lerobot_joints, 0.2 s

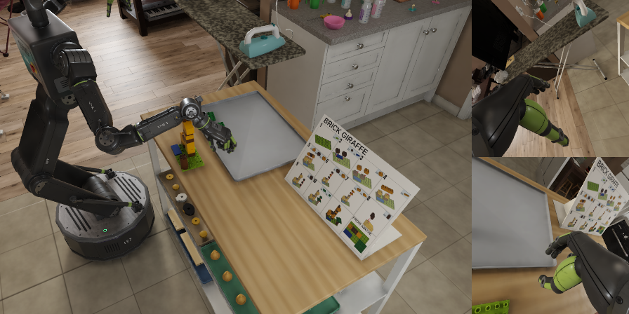R joints -17 54 39 93 40 -73 22, 351 -661 108, 0 -2 -100, 73 -68 1, 43, tips 15 18 124, 23 76 125, 7 76 125, -10 40 66, -21 40 59. L joints 74 59 -42 122 69 -102 50, 445 259 335, 0 0 -100, -100 0 0, 96, tips 15 12 123, 21 -106 124, 4 -106 125, -13 -107 122, -28 -104 102. Torso joints 442. Base. Camera -293 -1510 1070, 47 56 -69, 76 -65 0
{"right_j1.pos": -16.6, "right_j2.pos": 54.0, "right_j3.pos": 39.4, "right_j4.pos": 92.9, "right_j5.pos": 40.0, "right_j6.pos": -72.9, "right_j7.pos": 22.4, "right_grip.pos": 45, "right_thumb_x.pos": 14.8, "right_thumb_y.pos": 17.9, "right_thumb_z.pos": 124.2, "right_index_x.pos": 23.5, "right_index_y.pos": 75.8, "right_index_z.pos": 125.4, "right_middle_x.pos": 6.7, "right_middle_y.pos": 75.9, "right_middle_z.pos": 125.0, "right_ring_x.pos": -9.9, "right_ring_y.pos": 39.9, "right_ring_z.pos": 65.9, "right_little_x.pos": -21.2, "right_little_y.pos": 39.5, "right_little_z.pos": 59.1, "left_j1.pos": 74.2, "left_j2.pos": 58.7, "left_j3.pos": -42.0, "left_j4.pos": 122.1, "left_j5.pos": 68.8, "left_j6.pos": -102.4, "left_j7.pos": 50.1, "left_grip.pos": 100, "left_thumb_x.pos": 15.0, "left_thumb_y.pos": 12.0, "left_thumb_z.pos": 123.1, "left_index_x.pos": 21.1, "left_index_y.pos": -105.6, "left_index_z.pos": 124.2, "left_middle_x.pos": 4.0, "left_middle_y.pos": -106.2, "left_middle_z.pos": 125.3, "left_ring_x.pos": -12.6, "left_ring_y.pos": -106.9, "left_ring_z.pos": 121.5, "left_little_x.pos": -28.2, "left_little_y.pos": -104.4, "left_little_z.pos": 102.2, "t1.pos": 441.9, "forward.pos": 0.0, "left.pos": 0.0, "turn_left.pos": 0.0}

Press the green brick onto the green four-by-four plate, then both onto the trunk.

{"right_j1.pos": -9.6, "right_j2.pos": 56.5, "right_j3.pos": 27.4, "right_j4.pos": 97.5, "right_j5.pos": 36.5, "right_j6.pos": -76.6, "right_j7.pos": 33.9, "right_grip.pos": 45, "right_thumb_x.pos": 14.8, "right_thumb_y.pos": 17.4, "right_thumb_z.pos": 124.2, "right_index_x.pos": 23.5, "right_index_y.pos": 76.2, "right_index_z.pos": 125.4, "right_middle_x.pos": 6.8, "right_middle_y.pos": 76.0, "right_middle_z.pos": 125.0, "right_ring_x.pos": -10.0, "right_ring_y.pos": 39.8, "right_ring_z.pos": 65.8, "right_little_x.pos": -20.9, "right_little_y.pos": 39.5, "right_little_z.pos": 59.2, "left_j1.pos": 74.3, "left_j2.pos": 58.6, "left_j3.pos": -42.0, "left_j4.pos": 122.1, "left_j5.pos": 68.8, "left_j6.pos": -102.5, "left_j7.pos": 50.1, "left_grip.pos": 100, "left_thumb_x.pos": 15.0, "left_thumb_y.pos": 12.0, "left_thumb_z.pos": 123.1, "left_index_x.pos": 21.1, "left_index_y.pos": -105.6, "left_index_z.pos": 124.2, "left_middle_x.pos": 4.0, "left_middle_y.pos": -106.2, "left_middle_z.pos": 125.3, "left_ring_x.pos": -12.6, "left_ring_y.pos": -106.9, "left_ring_z.pos": 121.5, "left_little_x.pos": -28.2, "left_little_y.pos": -104.4, "left_little_z.pos": 102.2, "t1.pos": 441.4, "forward.pos": 0.0, "left.pos": 0.0, "turn_left.pos": 0.0}
